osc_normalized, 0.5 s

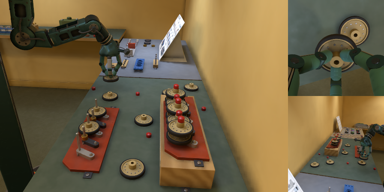R 355 -57 104, 0 0 -100, -100 -6 0, 16, tips 0 -15 152, 14 8 152, -15 9 152. Base. Camera -33 -985 500, 47 76 -46, 86 -52 2

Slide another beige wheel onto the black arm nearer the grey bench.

[-0.439, -0.559, 0.163, 0.001, -0.003, -0.375, 0.99, 0.000, 0.000, 0.000, 0.000, 0.000, 0.000, 0.000, 0.000, 0.000, 0.000, 0.000, 0.000]
